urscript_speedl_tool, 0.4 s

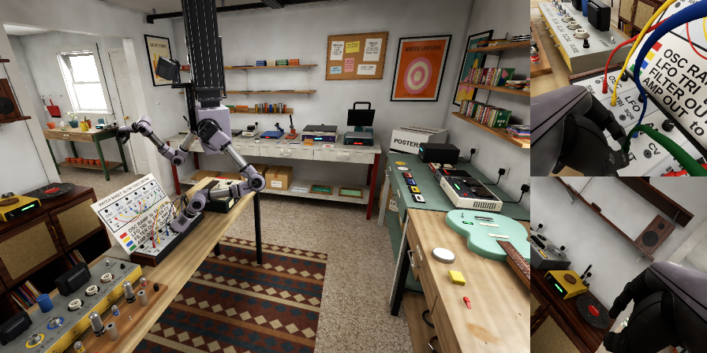R -993 420 1703, -48 87 4, -87 -48 -3, 7, tips 15 31 124, 22 62 125, 5 44 74, -11 40 66, -27 38 60. L -504 770 1157, -40 77 49, 54 -23 81, 0, tips 12 -38 124, 21 -54 126, 5 -45 62, -12 -43 55, -28 -40 51. Base. Camera 1678, -1 38 92, 100 3 0

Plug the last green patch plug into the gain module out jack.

speedl(in_tool([0.000, 0.000, 0.000, 0.00, 0.00, 0.00]), a=5) # right
rq_move(236) # right
set_thumb([0.000, 0.000, 0.000]) # right
set_index([0.000, 0.000, 0.000]) # right
set_middle([0.000, 0.000, 0.000]) # right
set_ring([0.000, 0.000, 0.000]) # right
set_little([0.000, 0.000, 0.000]) # right
speedl(in_tool([0.000, 0.000, 0.000, 0.00, 0.00, 0.00]), a=5) # left
rq_move(255) # left
set_thumb([-0.003, -0.001, 0.002]) # left
set_index([0.000, 0.000, 0.000]) # left
set_middle([0.000, 0.000, 0.000]) # left
set_ring([0.000, 0.000, 0.000]) # left
set_little([0.000, 0.000, 0.000]) # left
set_base([0.000, 0.000, 0.000])
